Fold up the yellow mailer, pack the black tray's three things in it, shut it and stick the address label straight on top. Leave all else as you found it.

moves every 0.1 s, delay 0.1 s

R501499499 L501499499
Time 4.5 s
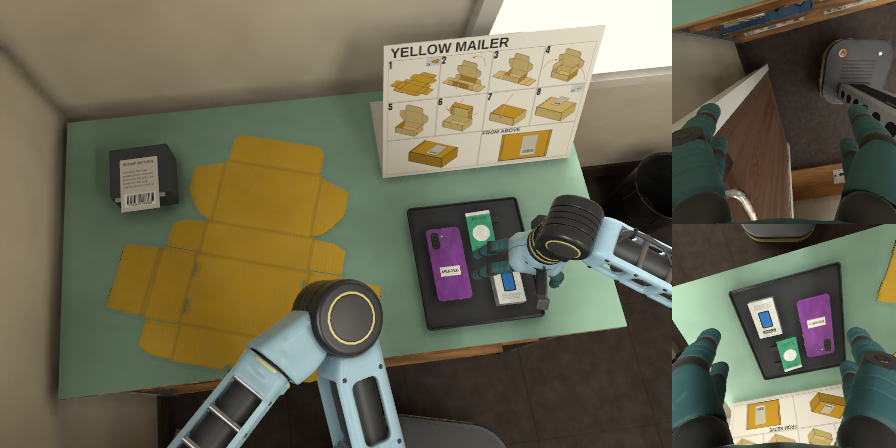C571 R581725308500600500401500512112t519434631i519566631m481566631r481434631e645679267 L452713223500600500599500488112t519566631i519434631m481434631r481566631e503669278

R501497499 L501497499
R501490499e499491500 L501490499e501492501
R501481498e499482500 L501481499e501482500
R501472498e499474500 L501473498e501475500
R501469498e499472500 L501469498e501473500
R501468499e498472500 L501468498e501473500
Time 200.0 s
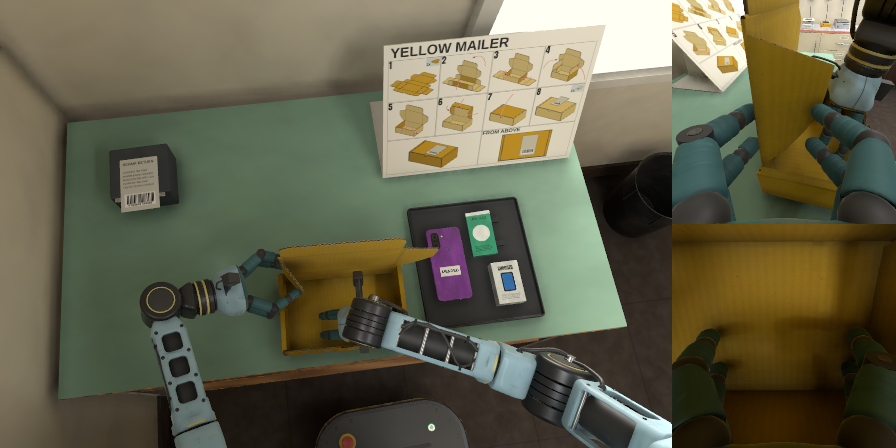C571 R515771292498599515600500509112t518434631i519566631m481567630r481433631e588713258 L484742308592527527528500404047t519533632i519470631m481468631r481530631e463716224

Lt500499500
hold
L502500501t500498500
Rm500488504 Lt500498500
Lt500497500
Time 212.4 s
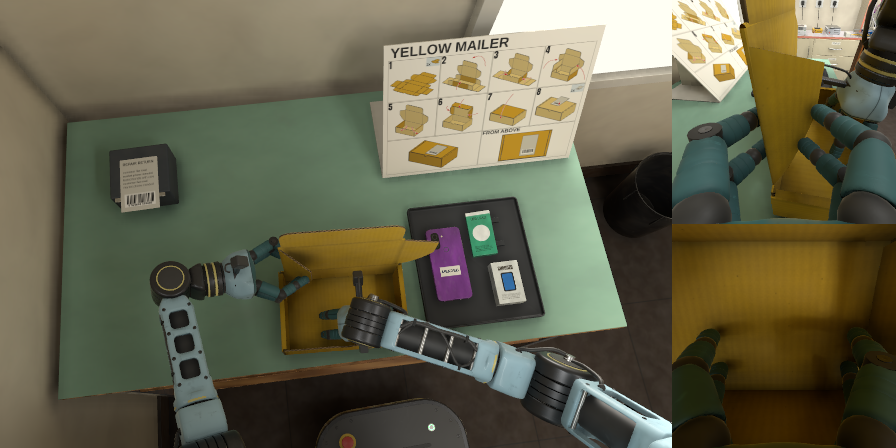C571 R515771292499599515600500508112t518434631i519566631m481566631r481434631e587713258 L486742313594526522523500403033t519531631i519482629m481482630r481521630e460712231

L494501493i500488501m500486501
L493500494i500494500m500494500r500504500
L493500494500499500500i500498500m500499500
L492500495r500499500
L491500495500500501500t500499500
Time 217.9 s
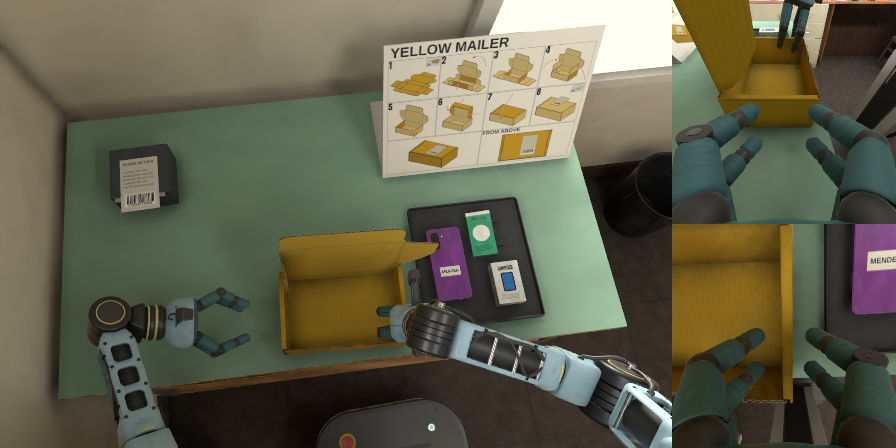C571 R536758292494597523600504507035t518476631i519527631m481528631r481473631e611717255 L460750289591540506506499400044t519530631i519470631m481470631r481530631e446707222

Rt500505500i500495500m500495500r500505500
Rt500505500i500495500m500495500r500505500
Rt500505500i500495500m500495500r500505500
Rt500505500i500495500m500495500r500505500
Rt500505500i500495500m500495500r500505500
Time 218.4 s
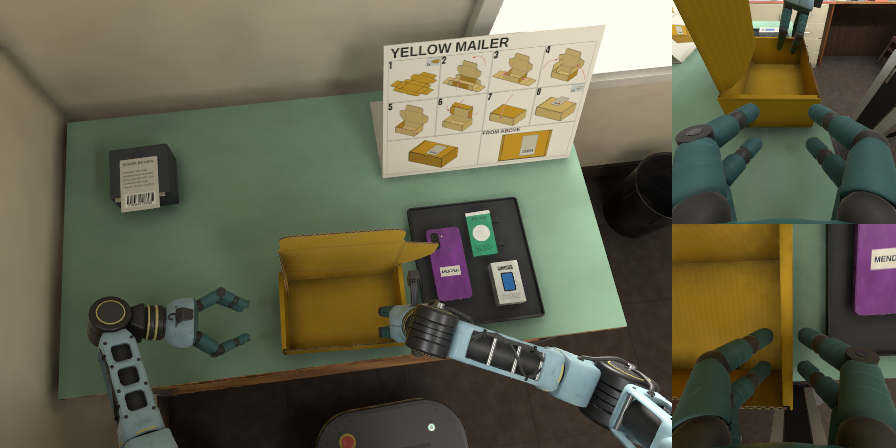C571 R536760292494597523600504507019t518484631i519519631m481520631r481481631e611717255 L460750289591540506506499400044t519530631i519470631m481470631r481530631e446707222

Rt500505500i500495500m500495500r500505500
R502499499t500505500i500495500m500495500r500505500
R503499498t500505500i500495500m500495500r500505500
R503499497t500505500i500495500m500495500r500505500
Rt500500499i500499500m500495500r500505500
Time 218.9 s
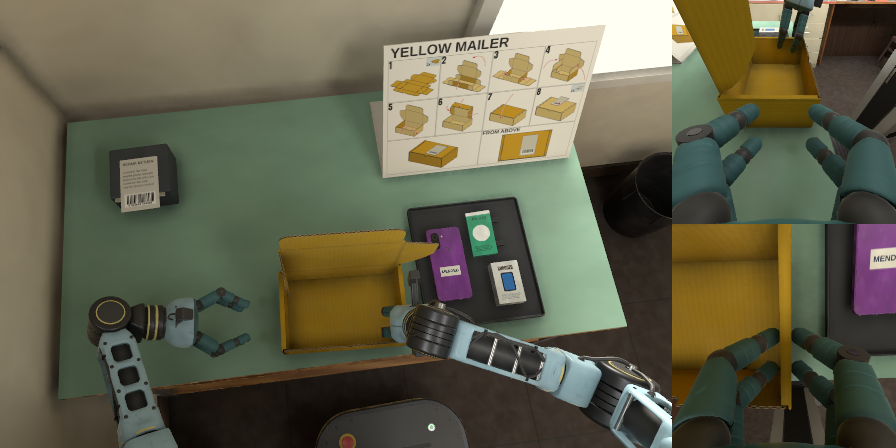C571 R537760292494597524600504507008t518490632i519514632m481514631r481487631e612717255 L460750289591540506506499400044t519530631i519470631m481470631r481530631e446707222

R502499498m500500499r500505500
Rt500500499m500500499r500505500
Rt500508498i500488496m500489496r500509496
Rt500515494i500478489m500478490r500519489
Rt500520490i500469483m500469484r500527483
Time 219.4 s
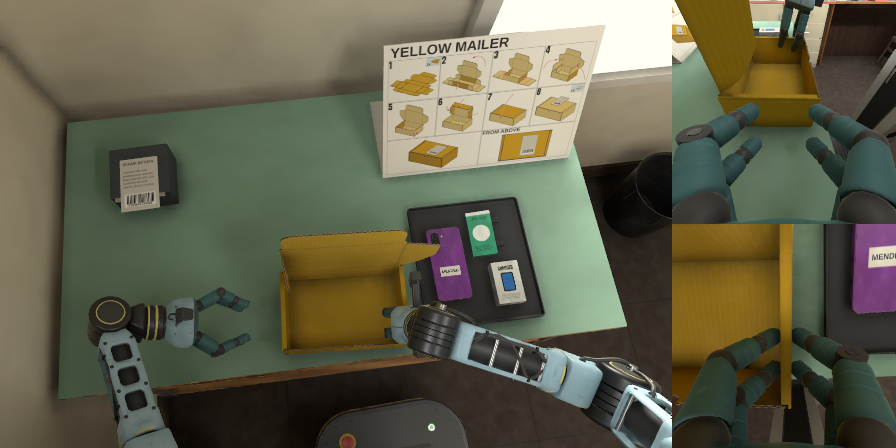C571 R537760291494597523600504507005t518492631i519512631m481512631r481492631e612717255 L460750289591540506506499400044t519530631i519470631m481470631r481530631e446707222

Ri500471483m500471484
hold
Ri500472484
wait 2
R492499505500497500500 L493499496501497500500
R484499510500494500500 L485499494501494500500
R477499514500492500500 L479499492500492501500
R478499514500492500500 L479500493500492500500
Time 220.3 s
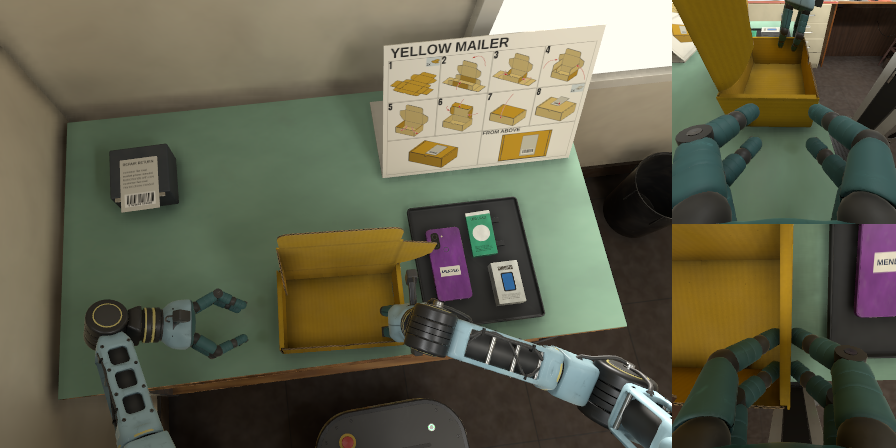C571 R535760293494597523599504509003t518492631i519512631m481511631r481492631e610717256 L458750288591540508509500400044t519530631i519470631m481470631r481530631e446707221

R485499510 L486500495
R493499504
hold
hold
hold
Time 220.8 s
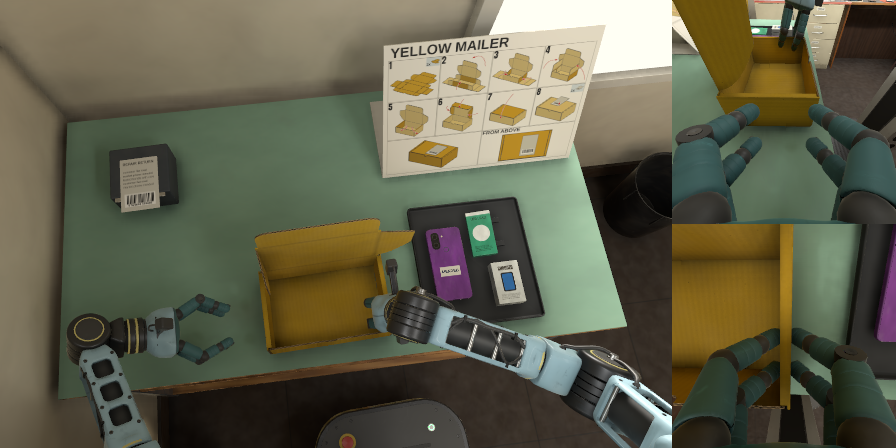C571 R528760297493597522599504516003t518492631i519512631m481511631r481492631e604715259 L452750287590540515516500401044t519530631i519470631m481470631r481530631e444706218

hold
Rt500510495i500485493m500485493r500514493
Rt500499500i500499500m500499500r500499500
R501499500t500498500i500502500m500502500r500498500
Rt500496500i500504500m500504500r500496500
Rt500489500i500510500m500510500r500489500
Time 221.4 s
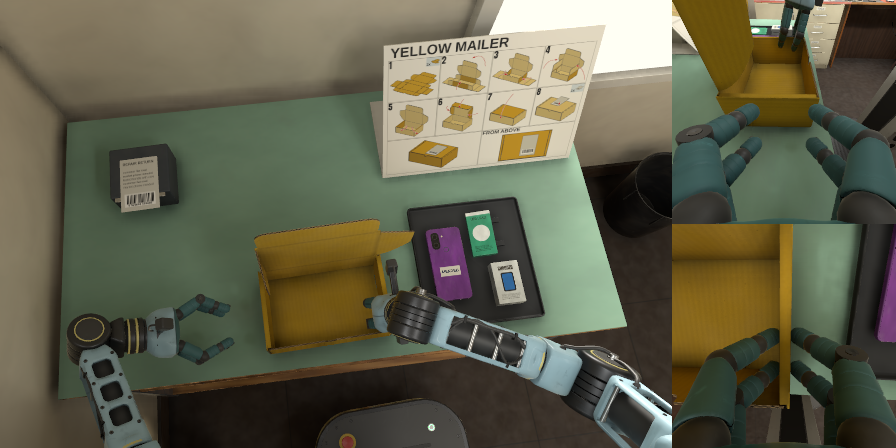C571 R528759297493597523599504516008t518490631i519514632m481514631r481489631e604715259 L452750287590540515516500401044t519530631i519470631m481470631r481530631e444706218

Rt500483499i500515499m500516499r500483499
Rt500487500i500510500m500511500r500487500
Rm500505500
Ri500501500
hold
R501499499e501499503
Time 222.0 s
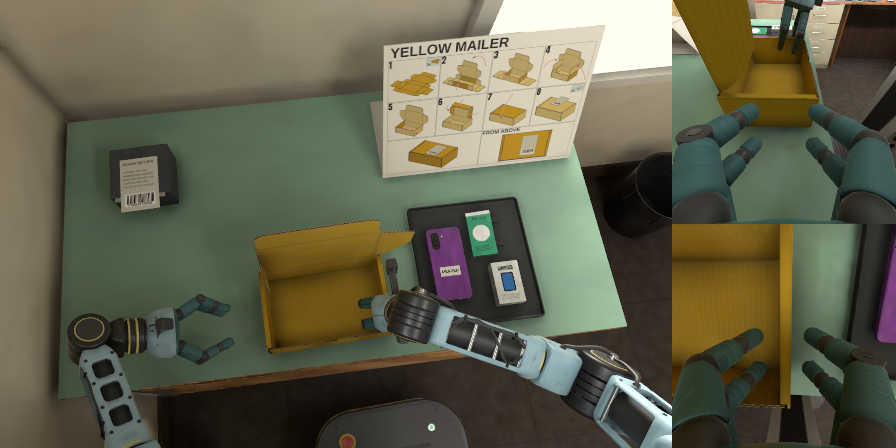C571 R528759297492597523599504516036t518474631i519526631m481526631r481474631e604715259 L452750287590540515516500401044t519530631i519470631m481470631r481530631e444706218

Re501498504
R501494499
R501485499
R501475499
R501469499
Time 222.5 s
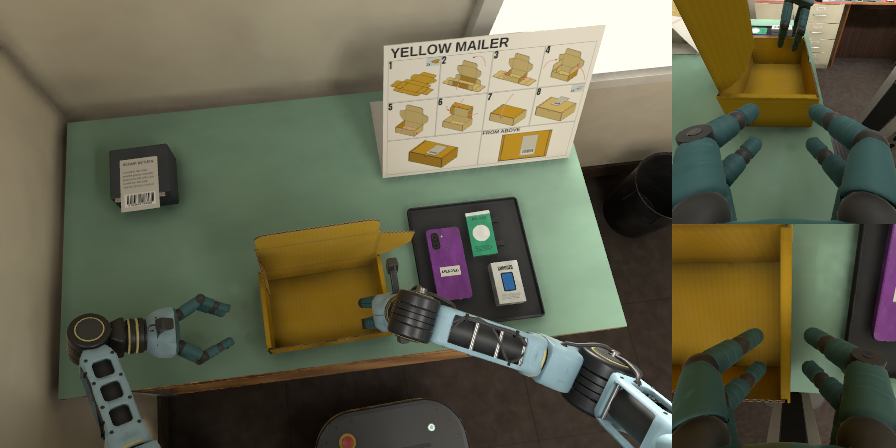C571 R528755297492597523599504516036t518474631i519526631m481526631r481474631e605714260 L452750287590540515516500401044t519530631i519470631m481470631r481530631e444706218

R502470500501497500500
R505475501501492500500
R508482502501485500500
R510489503501480500500
R511493504501478500500e519492511
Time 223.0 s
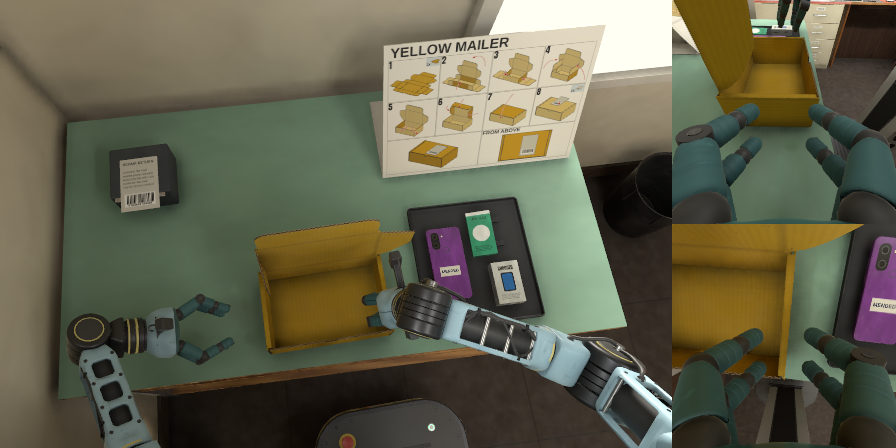C571 R530746297489597523595504530036t518474631i519526631m481526631r481474631e607713263 L452750287590540515516500401044t519530631i519470631m481470631r481530631e444706218

R511496504501477499500
R511497503502476499500
R511497504502476500500
R512498504501476500500
R512498504501476500500
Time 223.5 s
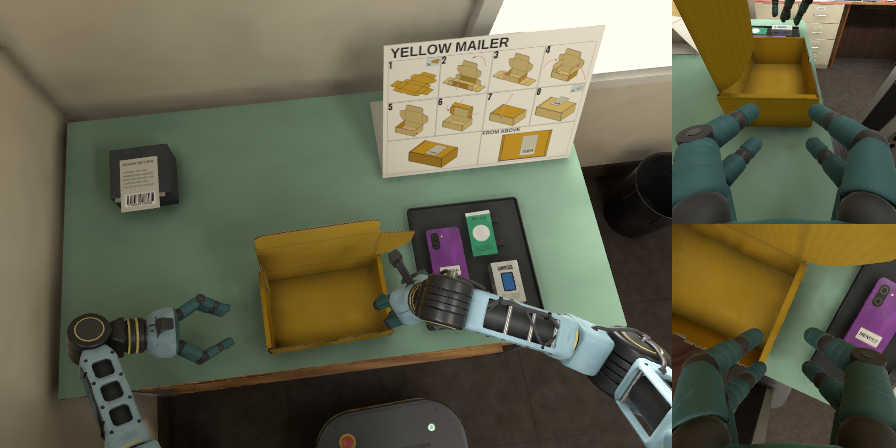C571 R534745299482596520580502560036t518474631i519526631m481526631r481474631e615709267 L452750287590540515516500401044t519530631i519470631m481470631r481530631e444706218

R512499504501477500500
R511499503502477500500
R510499503501480500500
R508499502501484500500
R506499501501489500500
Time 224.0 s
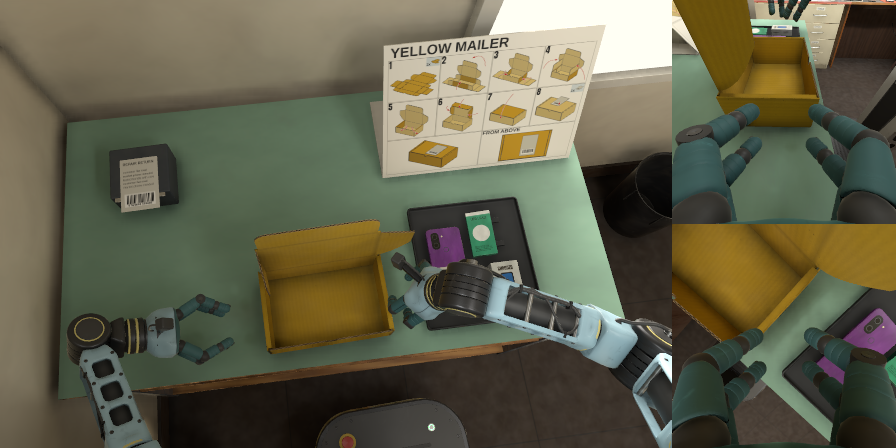C571 R538744301477596516559501581036t518474631i519526631m481526631r481474631e621707268 L452750287590540515516500401044t519530631i519470631m481470631r481530631e444706218

R504499501501492500500
R503500500500495500500
hold
R502500500
hold
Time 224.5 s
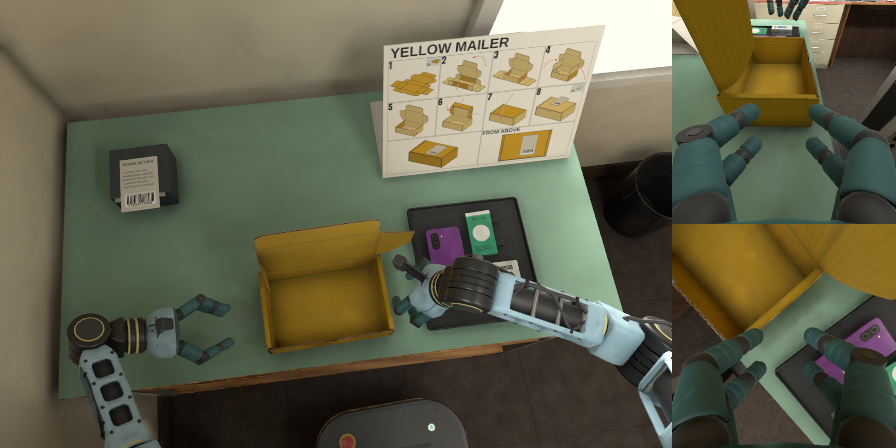C571 R539744301476596514551500586036t518474631i519526631m481526631r481474631e623706269 L452750287590540515516500401044t519530631i519470631m481470631r481530631e444706218

hold
R508499499500503500500t500488500i500512500m500512500r500488500
R517500499500506499500t500478500i500522500m500523500r500477500
R529501500499511499500m500521500r500479500e521497494
R538502500498515498500e527495491
R544503501497519498500
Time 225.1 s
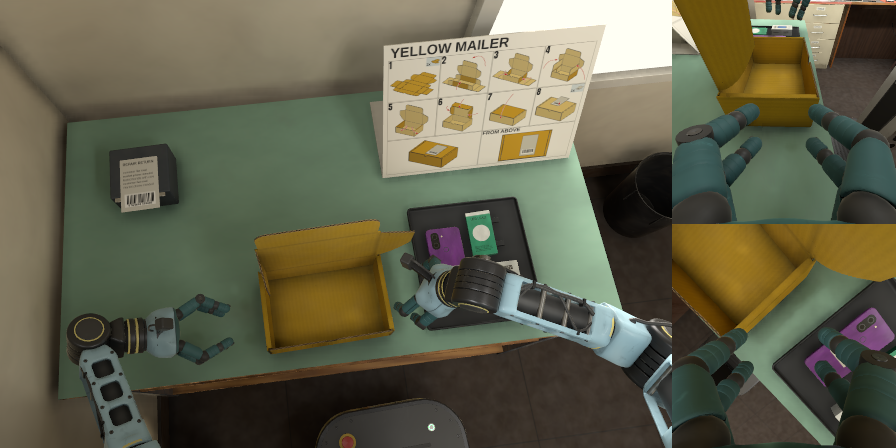C571 R543744301478596515556500583071t518456631i519542632m481543632r481457632e627706268 L452750287590540515516500401044t519530631i519470631m481470631r481530631e444706218

R545504502497520498500
R541505502497521498500 L501499499
R537506503497521498500
R530507502497521498500
R523509502497521498500
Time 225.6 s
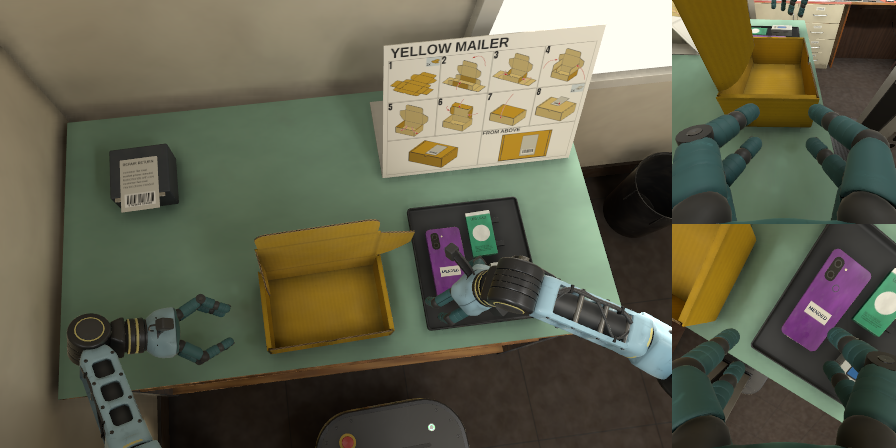C571 R562747302485598516579502561080t518452631i519548631m481548631r481452631e639703261 L452750287590540515516500401044t519530631i519470631m481470631r481530631e444706218

R514509503497521498500
R506510506497521498500
R500512513496521499500
R497514521496521499500
R494515529497520500500
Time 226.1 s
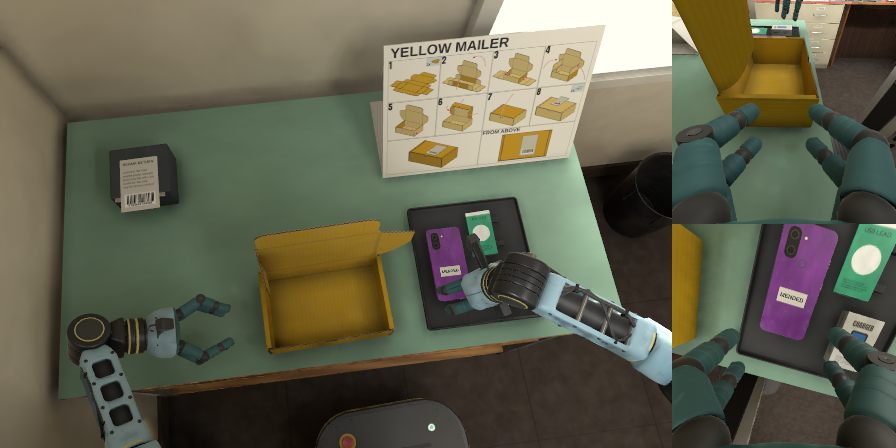C571 R566750305491599515593502537080t518452631i519548631m481548631r481452631e637706260 L452750287590540515516500401044t519530631i519470631m481470631r481530631e444706218

R493514532498518500500e475504515
R493512528499514500500
R495509521499510500500
R497505512500506500500
hold
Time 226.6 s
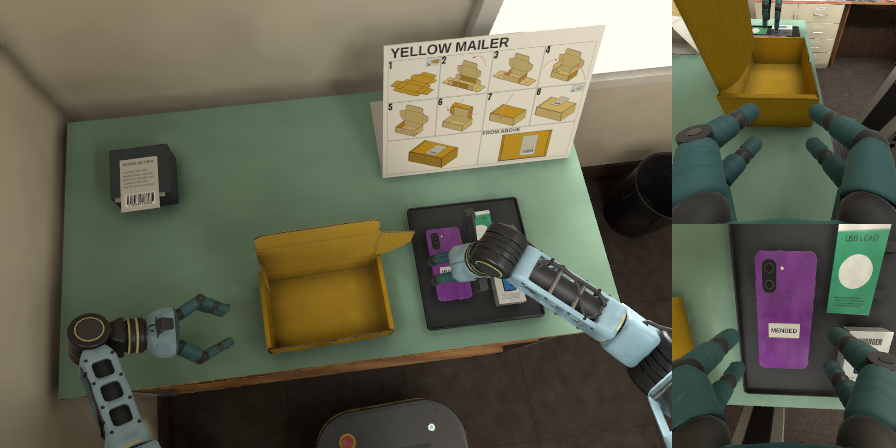C571 R563757317496599512599503513080t518452631i519548631m481548631r481452631e627708265 L452750287590540515516500401044t519530631i519470631m481470631r481530631e444706218

hold
hold
hold
R501510500498500499500
R500521500495500498500
R500528500495500498500
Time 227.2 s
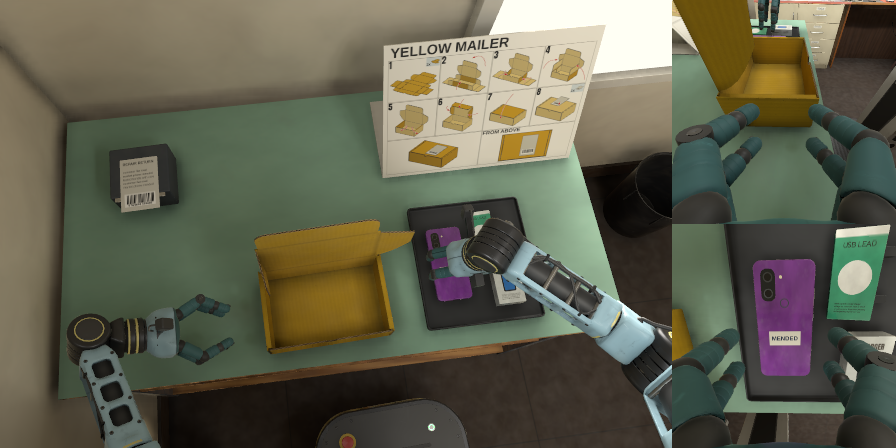C571 R563758318496599512599503511080t518452631i519548631m481548631r481452631e626708265 L452750287590540515516500401044t519530631i519470631m481470631r481530631e444706218

R500529499496500498500
R501525499
R501520499
R501512499
hold
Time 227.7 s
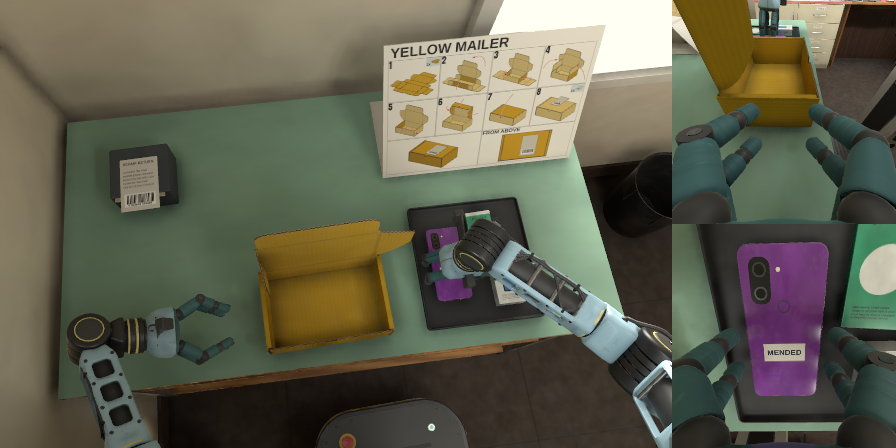C571 R563769318499600506599501511080t518452631i519548631m481548631r481452631e622709265 L452750287590540515516500401044t519530631i519470631m481470631r481530631e444706218

hold
R501500499
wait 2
Rt500506500i500496500m500496500r500504500
hold
Rt500506500i500496500m500496500r500505500
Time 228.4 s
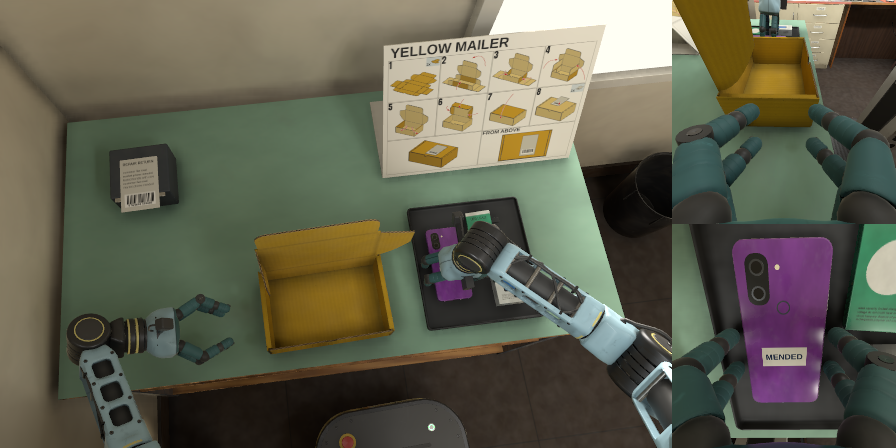C571 R563770318499600507599501511076t518455631i519547631m481547631r481453631e622710265 L452750287590540515516500401044t519530631i519470631m481470631r481530631e444706218

Rt500505500i500496500m500496500r500505500
Rt500501500i500496500m500496500r500505500
Ri500496500m500496500r500504500
Rt500506500i500492500m500492500r500507500
Rt500517499i500478498m500478498r500522498
Rt500526496i500465493m500465493r500535493
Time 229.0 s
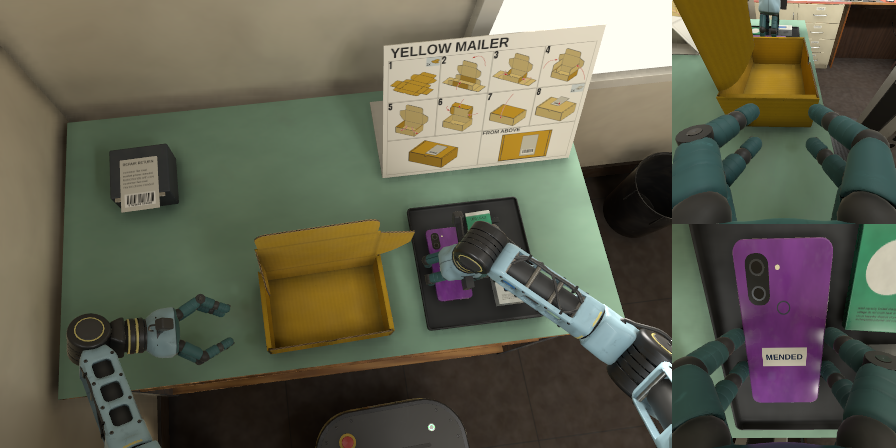C571 R563770318499600507599501511066t518460631i519542631m481542631r481460631e622710265 L452750287590540515516500401044t519530631i519470631m481470631r481530631e444706218

Rt500526495i500462491m500462491r500537491
Rt500523496i500465493m500465493r500533493
Rt500519497i500470495m500470495r500528495
Rt500516498i500474496m500474496r500523496
Rt500514498i500477497m500477497r500520497
Rt500513499i500479498m500479498r500519498
Ri500480498m500480498r500518498
R501497499
R501487499i500479498m500479498r500519498
R501474499500499500500t500514498i500478497m500478497r500520497
R501462499500497500500
R502457497500494500500e508489509
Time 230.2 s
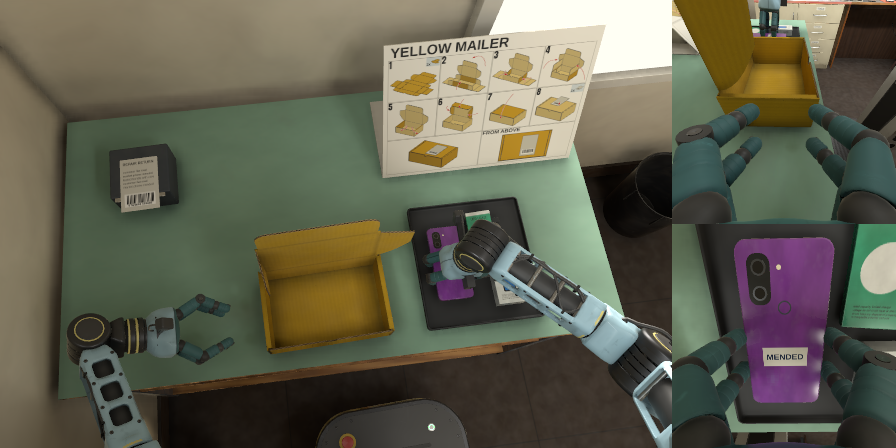C571 R563767318499600507599501511066t518460631i519542631m481542631r481460631e623709265 L452750287590540515516500401044t519530631i519470631m481470631r481530631e444706218

R502460494500488500500e510489509
R503466491500482500500e511489508
R504474489499478500500t500513499i500479498m500479498r500519498e512491506
R504480488499476500500
R504486486499475500500
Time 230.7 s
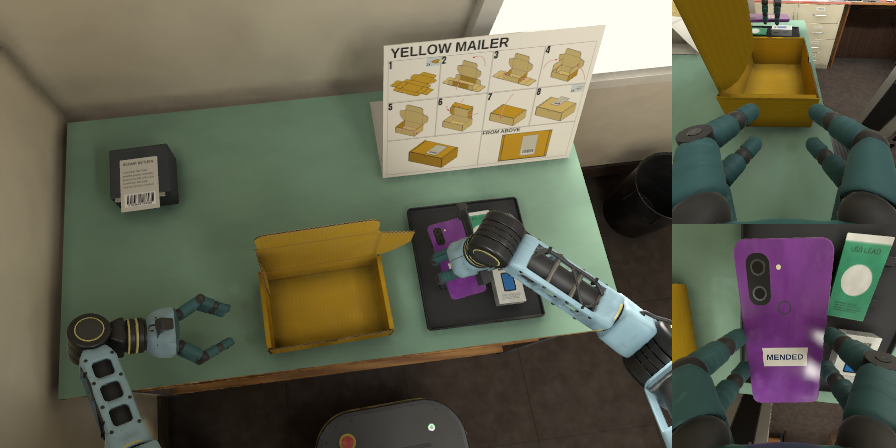C571 R563752316497600507596501529066t518460630i519542631m481542631r481460631e627705268 L452750287590540515516500401044t519530631i519470631m481470631r481530631e444706218

R505491483500475500500
R506495478500475500500
R507498474500476500500
R507499475500476500500
R506499479500476500500
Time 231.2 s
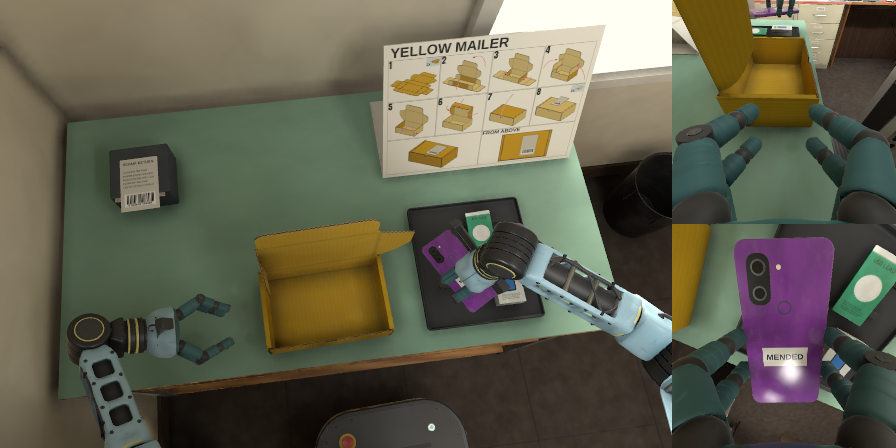C571 R565748307495600505577500563066t518460630i519542631m481542631r481460631e635703266 L452750287590540515516500401044t519530631i519470631m481470631r481530631e444706218

R502499486500476500500
R498499492500476500500
R493499496500476500500
R489499497500475500500
R485499497500476500500
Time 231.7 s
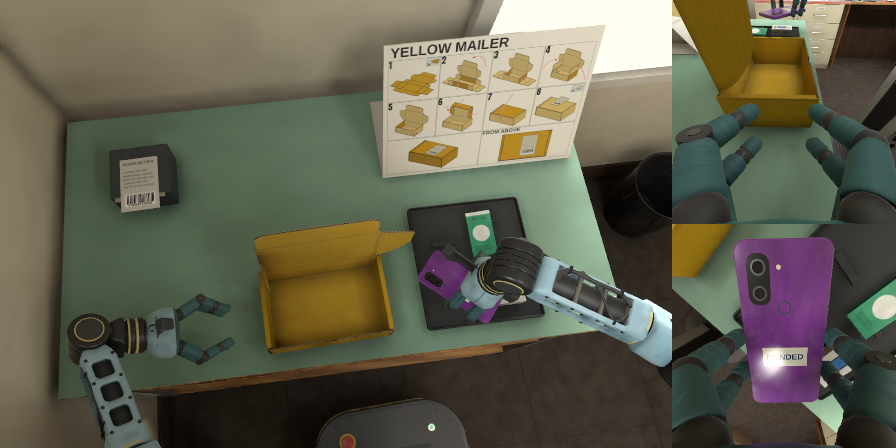C571 R565748303494600503551500586066t518460631i519542631m481542631r481460631e636701267 L452750287590540515516500401044t519530631i519470631m481470631r481530631e444706218

R483499497500476500500
R481499497500476500500
R479499496500476500500
R477499495500476500500
R474499495500476501500e480497513
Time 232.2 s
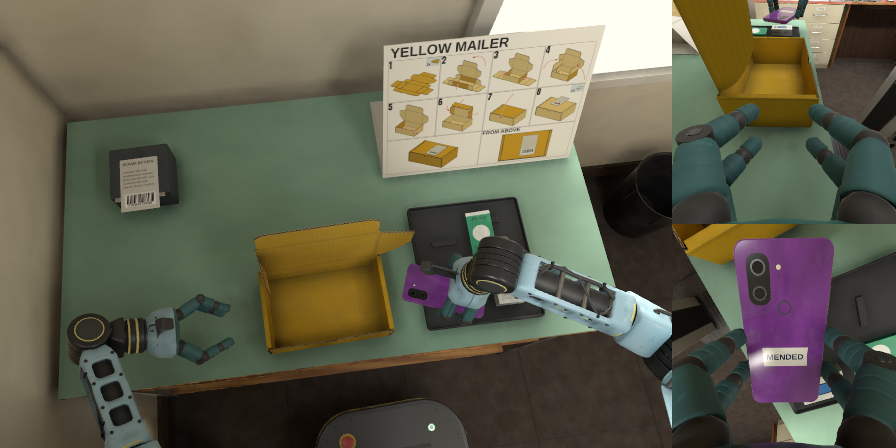C571 R557748302494600501518500598066t518460631i519542631m481542631r481460631e629701271 L452750287590540515516500401044t519530631i519470631m481470631r481530631e444706218

R468499494500476501500
R461499494500477501500
R450499493500483501500
R440499494
R434499495
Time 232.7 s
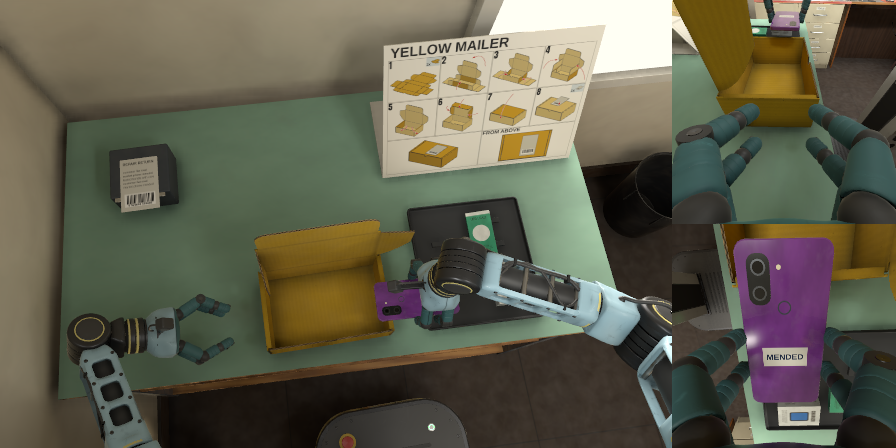C571 R541749299493600498487501599066t518460631i519542631m481542631r481460631e614701277 L452750287590540515516500401044t519530631i519470631m481470631r481530631e444706218

R432500498
R432500500
R434503502501500501500
R444510503
R456519502
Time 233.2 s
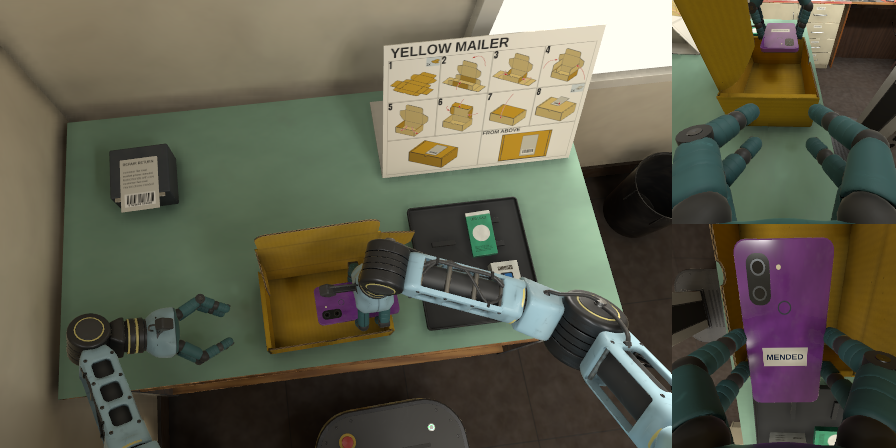C571 R512750300494600498485501599066t518460631i519542631m481542631r481460631e586697277 L452750287590540515516500401044t519530631i519470631m481470631r481530631e444706218

R474530501
R489538500
R498540500
R502536500
R502528499
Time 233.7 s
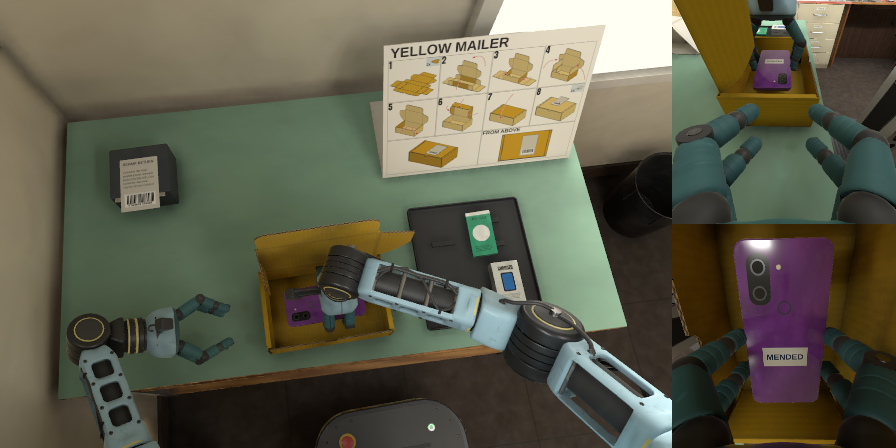C571 R503762300494600498484501599066t518460631i519542631m481542631r481460631e577697273 L452750287590540515516500401044t519530631i519470631m481470631r481530631e444706218

R502522499
R502513499
hold
hold
hold
